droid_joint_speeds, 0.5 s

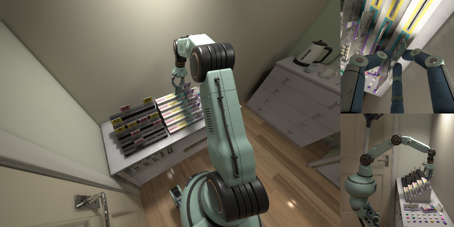R joints 18 40 63 2 73 -19, 571 -190 1014, -6 1 -100, 100 0 -6, 18, tips 0 -18 147, 15 9 146, -14 8 146. Torso joints 281. Base. Head -29 52. Camera 38 174 1525, 54 -30 -79, -48 -88 0

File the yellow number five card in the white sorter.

[0.00, -0.02, -0.04, 0.00, 0.06, 0.00, 0.86, 0.000, 0.000, 0.000, -0.001, -0.002, 0.001, 0.000, 0.000, 0.000, 0.000, 0.000, 0.000, 0.000, 0.00, 0.00]
